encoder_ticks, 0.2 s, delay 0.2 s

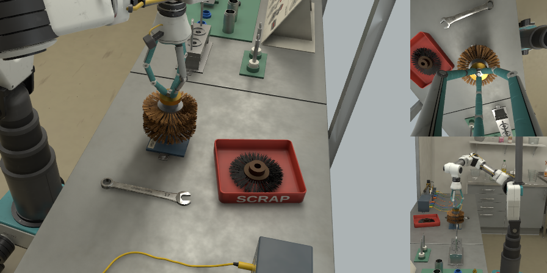R joints 124 22 -107 98 -64 82 110, 467 23 165, 0 1 -100, -76 65 0, 12, tips 0 -12 199, 11 7 199, -10 7 199. Torso joints 286. Base. Camera 764 -742 767, -19 72 -67, 95 32 7
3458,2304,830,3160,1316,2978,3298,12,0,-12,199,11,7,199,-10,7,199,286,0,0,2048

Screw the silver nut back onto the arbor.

3462,2302,825,3158,1320,2974,3335,7,0,-12,198,9,6,199,-9,6,199,286,0,0,2048
